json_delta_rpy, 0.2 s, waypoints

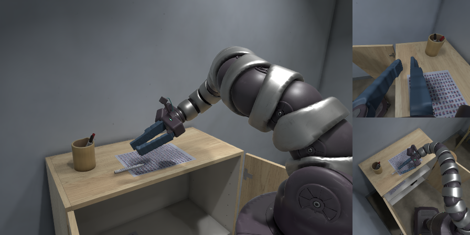R 486 452 117, -46 75 -48, 79 59 16, 29. Camera -339 215 488, 95 10 -29, 11 -99 3

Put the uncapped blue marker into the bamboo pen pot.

{"arm": {"position": {"x": 30.4, "y": 5.9, "z": -34.3}, "rotation": {"roll": 3.7, "pitch": 5.4, "yaw": -4.8}}}
